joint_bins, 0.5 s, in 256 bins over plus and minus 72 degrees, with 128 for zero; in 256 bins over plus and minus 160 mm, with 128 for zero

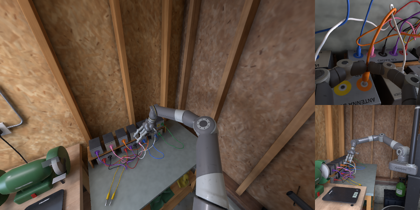R joints 28 65 67 77 -66 76 -106, 711 175 148, 0 31 -95, -49 83 27, 1, tips 0 -14 159, 30 99 175, 0 10 161, -30 98 175. Torso joints 752. Base. Camera 29 146 847, 86 -9 -49, -11 -99 0

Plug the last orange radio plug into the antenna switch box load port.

123 131 128 119 125 133 124 0 128 130 127 128 125 129 128 125 126 128 126 128 128 128 128 128
